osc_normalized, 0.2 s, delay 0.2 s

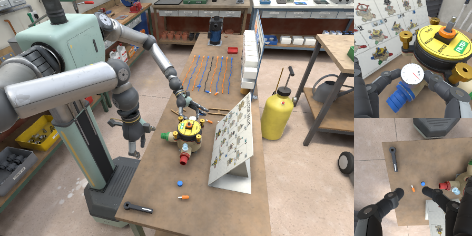R 452 -298 289, 1 0 -100, -1 100 0, 32, tips 0 -26 145, 23 98 133, 0 24 147, -23 103 129. L 579 102 116, 55 -68 -49, -78 -63 1, 37, tips 0 27 144, 23 -96 135, 0 -27 146, -23 -95 136. Base. Camera 723 -735 857, -20 73 -65, 97 23 -5

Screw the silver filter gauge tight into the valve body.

[0.002, 0.000, -0.001, 0.000, 0.000, 0.000, 0.49, 0.000, 0.000, 0.000, 0.000, 0.000, 0.000, 0.000, 0.000, 0.000, 0.000, 0.000, 0.000, 0.010, 0.004, -0.003, 0.006, 0.001, -0.441, 0.65, 0.000, 0.000, 0.000, 0.000, 0.026, 0.015, 0.000, 0.000, 0.000, 0.000, 0.009, 0.006, 0.000, 0.000, 0.000]
